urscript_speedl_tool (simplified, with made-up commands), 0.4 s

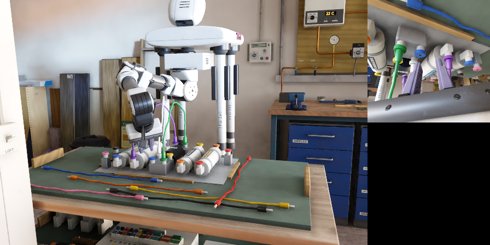R -140 305 1150, -4 79 62, -96 15 -25, 26. Base. Camera 429, 0 18 98, 100 2 0

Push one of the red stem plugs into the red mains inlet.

speedl(in_tool([0.062, -0.013, -0.054, -0.25, 0.16, -0.65]), a=5)
rq_move(194)
set_base([0.000, 0.000, 0.000])
